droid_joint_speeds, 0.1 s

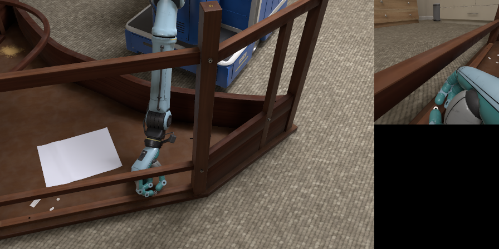R joints -22 99 38 17 12 -23 41, 973 314 42, 20 53 -83, 93 -36 0, 3, tips 21 41 128, 22 71 130, 7 51 88, -12 48 79, -26 47 71. Camera 1666 823 1287, -60 -34 -72, -51 86 2

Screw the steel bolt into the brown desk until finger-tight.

[0.21, 0.16, -0.46, 0.31, -1.75, -0.14, 0.98, 0.98, 0.000, 0.000, 0.000, 0.000, 0.000, 0.000, 0.000, 0.000, 0.000, 0.000, 0.000, 0.000, 0.000, 0.000, 0.000]
